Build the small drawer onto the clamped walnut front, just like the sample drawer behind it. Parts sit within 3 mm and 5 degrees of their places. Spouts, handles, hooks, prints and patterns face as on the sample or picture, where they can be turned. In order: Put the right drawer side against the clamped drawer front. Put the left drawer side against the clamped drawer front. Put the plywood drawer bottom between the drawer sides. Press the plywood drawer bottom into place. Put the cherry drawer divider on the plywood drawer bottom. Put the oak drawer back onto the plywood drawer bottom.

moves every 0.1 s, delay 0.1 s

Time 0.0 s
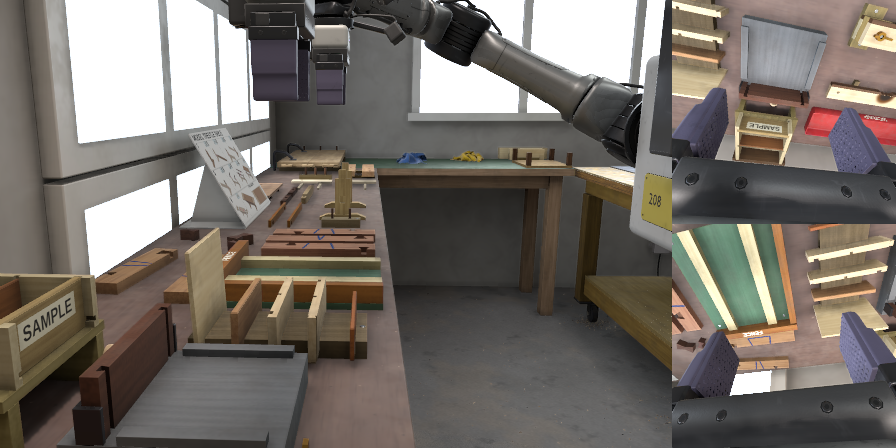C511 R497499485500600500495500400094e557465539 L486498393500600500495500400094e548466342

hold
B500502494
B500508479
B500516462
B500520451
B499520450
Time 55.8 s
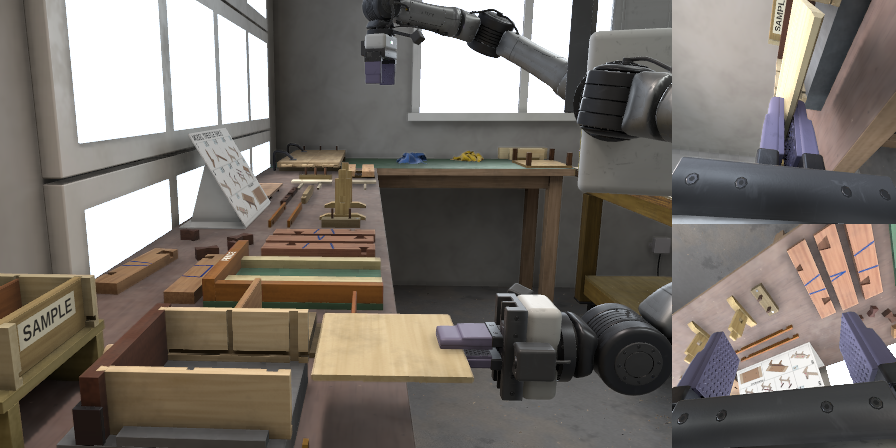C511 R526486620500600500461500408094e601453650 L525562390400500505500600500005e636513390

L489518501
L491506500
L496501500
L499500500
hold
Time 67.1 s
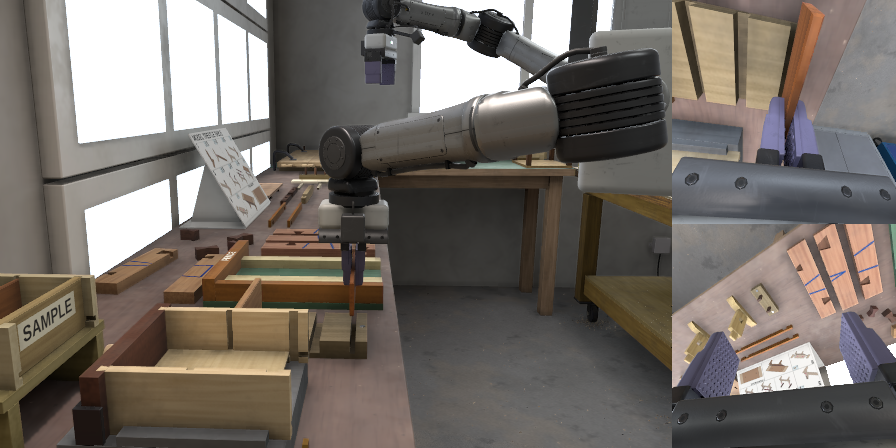C511 R526486620500600500461500408094e601453650 L505561449500600500600500494005e564500395

L498480497
L490476486
L481477473
L474484464
L471493458
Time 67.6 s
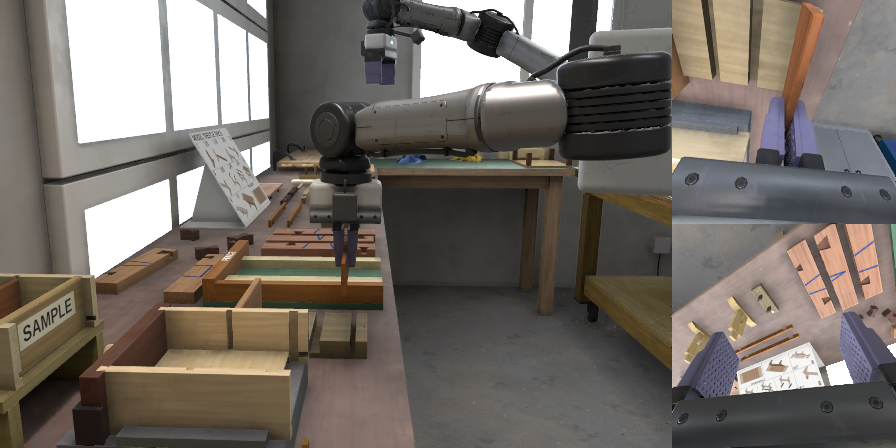C511 R526486620500600500461500408094e601453650 L501552443500600500600500494005e566499394

L470498456
L469498456
L468498456
L468498456
L469497456
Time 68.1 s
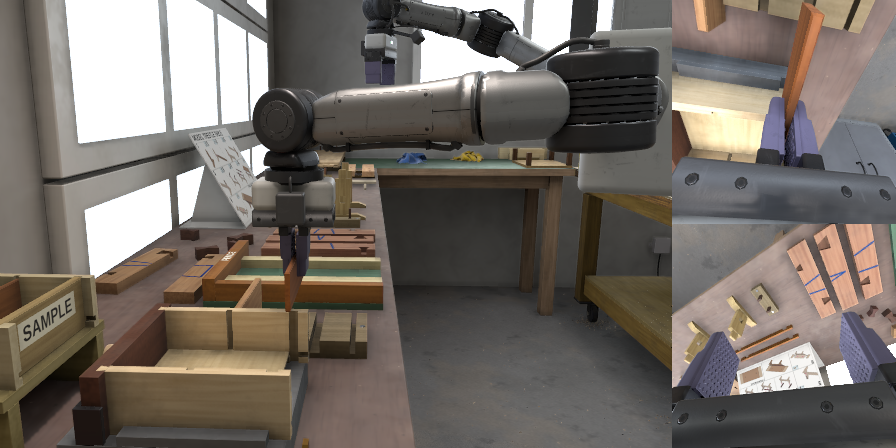C511 R526486620500600500461500408094e601453650 L484549420500600500600500494005e562498396

L469498456
L470498458
L472499462499500500500
L480505473
L489510485
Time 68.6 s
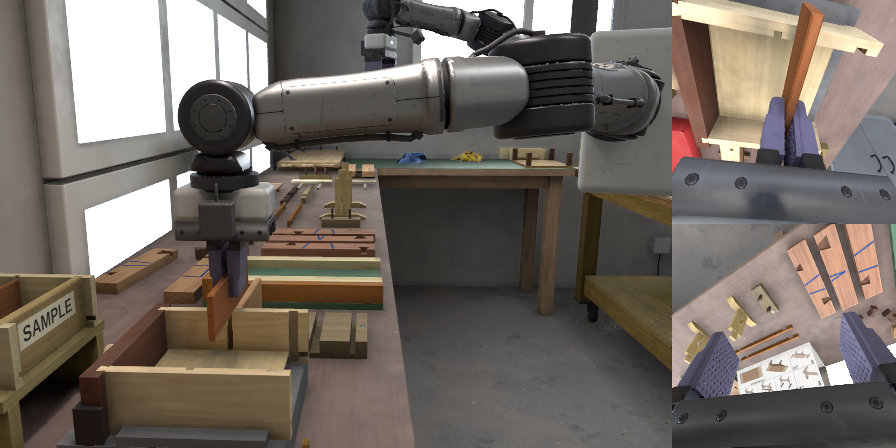C511 R526486620500600500461500408094e601453650 L467548396501600501600500495005e547495407

L496509494
L499505499
hold
L500501500
hold
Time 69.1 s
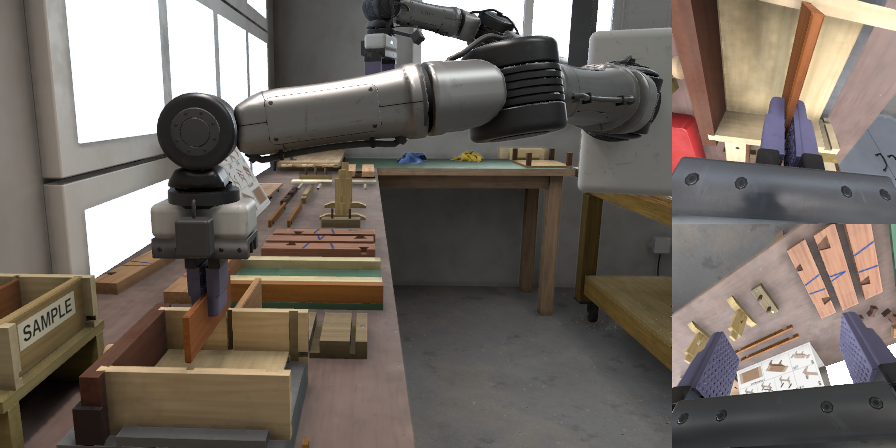C511 R526486620500600500461500408094e601453650 L466551393500600500600500494005e545495408

hold
hold
L500501500
L500502500
L500503500
L500504500
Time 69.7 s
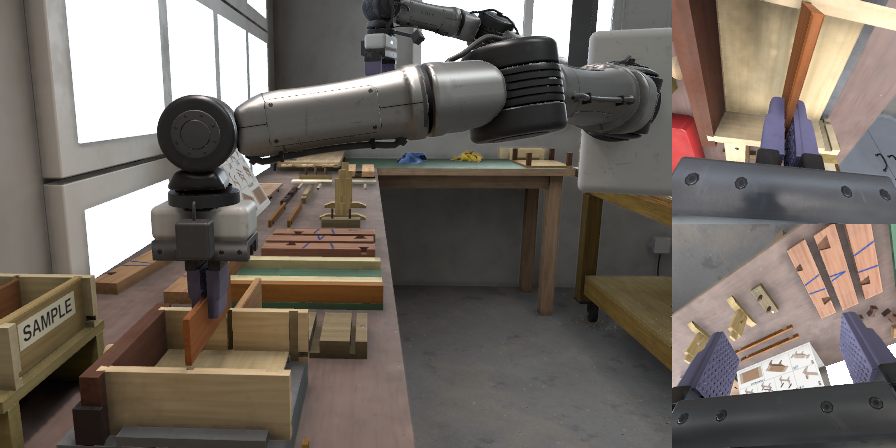C511 R526486620500600500461500408094e601453650 L466552393500600500600500495005e545496408

L500506500
L500507500
L500509500
L500510500
L500512501
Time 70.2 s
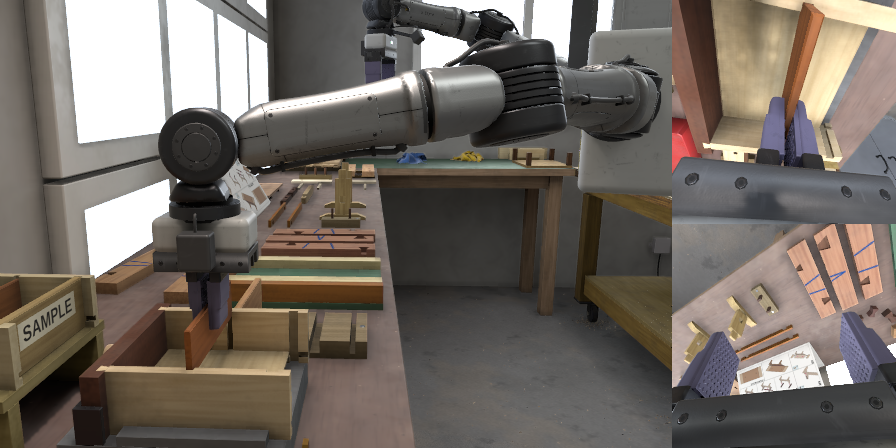C511 R526486620500600500461500408094e601453650 L466556393500600500600500495005e545497408

Re500500500 L500513501e498500502
L500515500
L499516500
L500516501
L500513501
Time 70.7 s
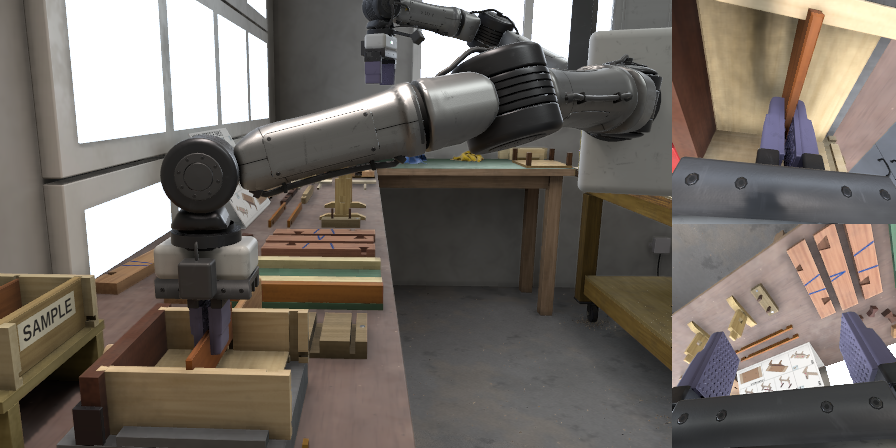C511 R526486620500600500461500408094e601453650 L466562393501600500600499495005e544498410

L500508500
hold
hold
L500502500
L499501500500500500510
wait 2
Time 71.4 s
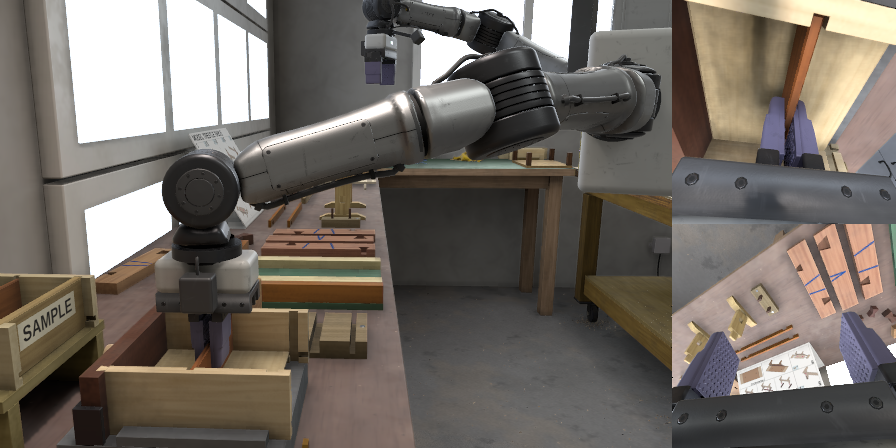C511 R526486620500600500461500408094e601453650 L466565393500600500600500495005e543499410

hold
hold
hold
L500498500500500500509
L500489501
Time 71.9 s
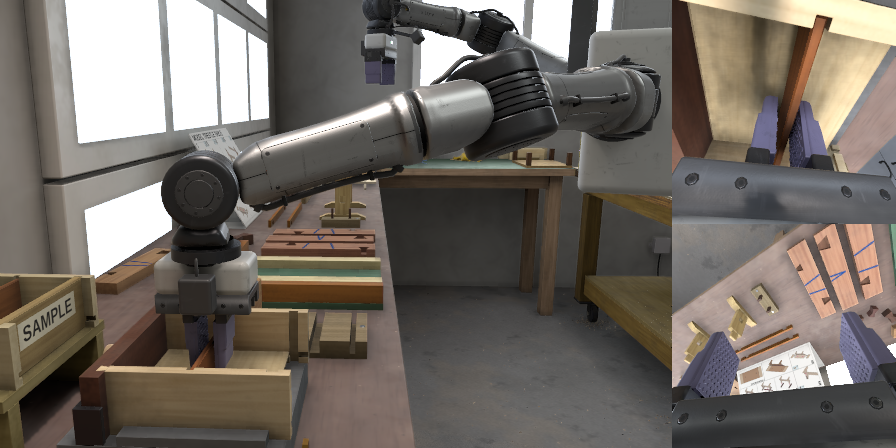C511 R526486620500600500461500408094e601453650 L466565393500600500600500495019e543499410

L500480504
L501477517
L501480533
L500488546500501500500
L500496553
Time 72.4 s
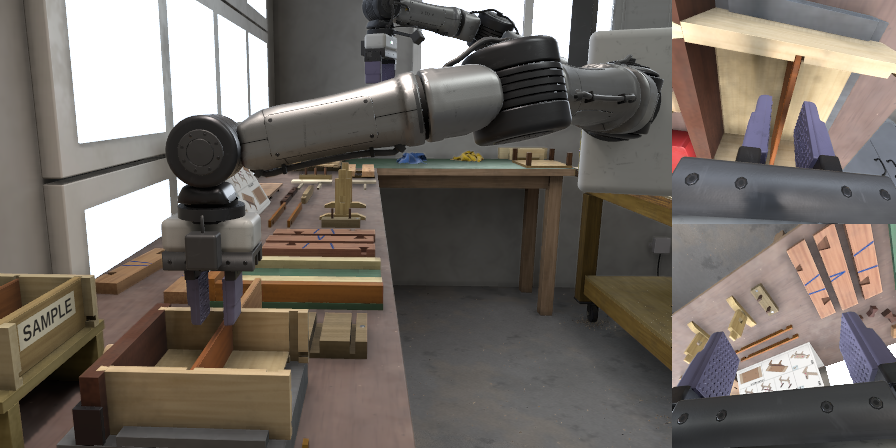C511 R526486620500600500461500408094e601453650 L466556403500600500600500494024e546496408

L500500555
L500501554
L500501554e490494510
L500501555500501500500
L500506553
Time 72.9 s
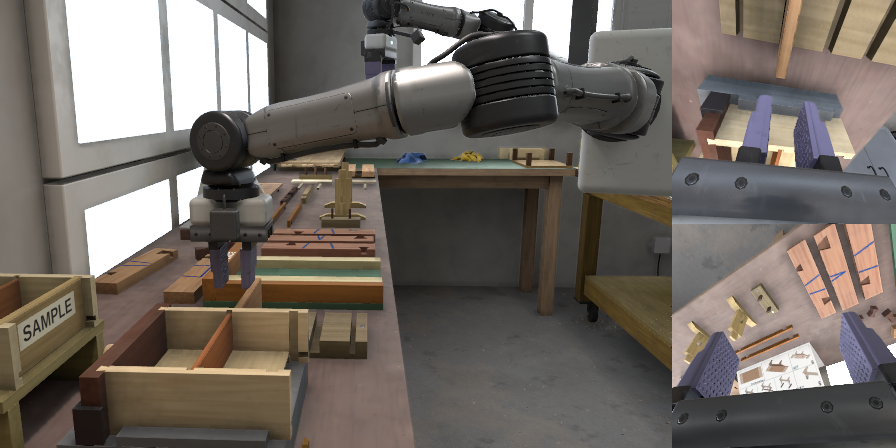C511 R526486620500600500461500408094e601453650 L466556432500600499600500494024e543494410

L500514549501501500500
L500528536
L500538521
L501536508
L501524502
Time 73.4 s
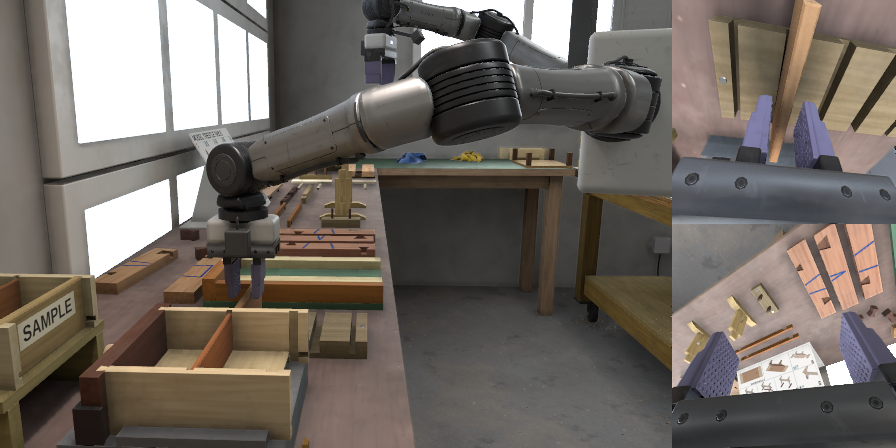C511 R526486620500600500461500408094e601453650 L466569452500600500600500493024e536496418

L500512499
hold
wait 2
L500500500500500500476
hold
hold
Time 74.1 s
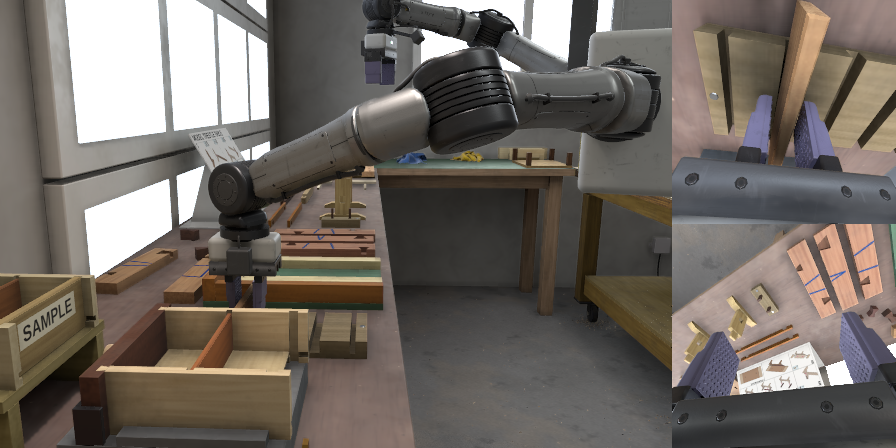C511 R526486620500600500461500408094e601453650 L466573452500600500600500493024e535498419

hold
hold
hold
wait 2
L500497500
L500491500
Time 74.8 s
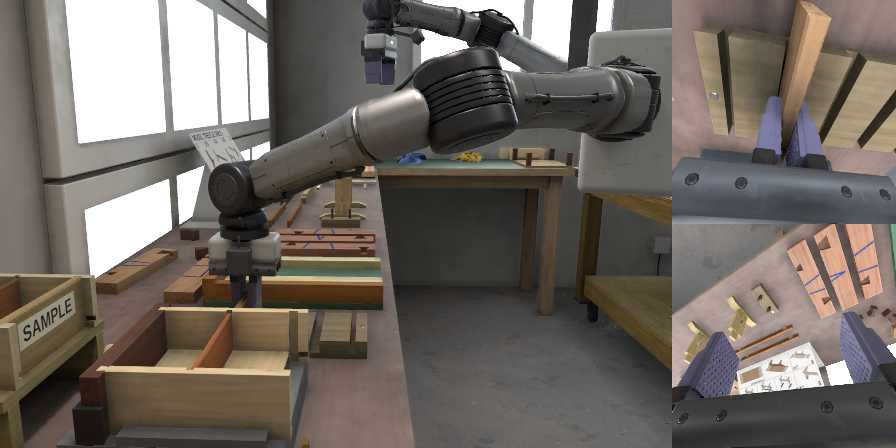C511 R526486620500600500461500408094e601453650 L466573452500600500600500493009e535498419

L499480500e502491498
L499470500e504487496
L500467500
L501474500
L500484500
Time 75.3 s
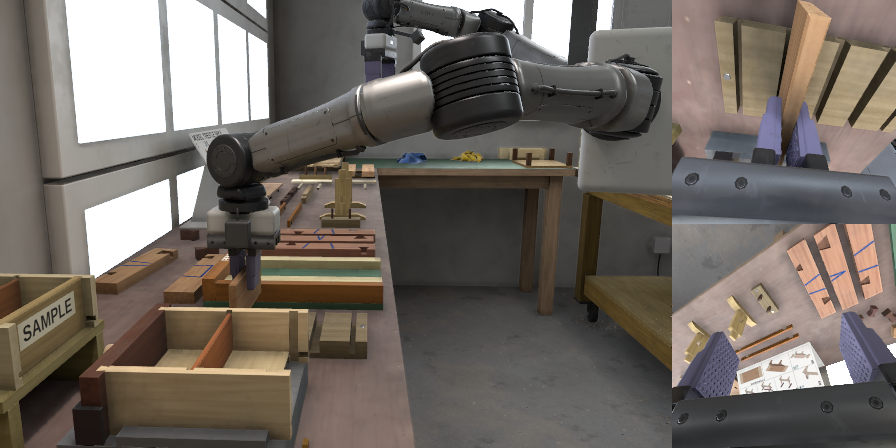C511 R526486620500600500461500408094e601453650 L466562452500600500600500493009e537494417

L500493500
hold
hold
L500491500
L500481498
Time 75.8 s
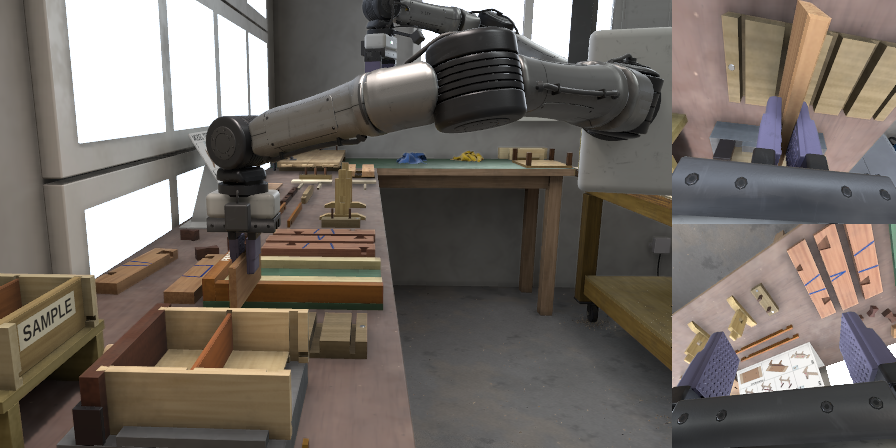C511 R526486620500600500461500408094e601453650 L466557452500600500600500493009e537493416

L504476487
L508476473
L512484461
L515493454
L516497452500499500500
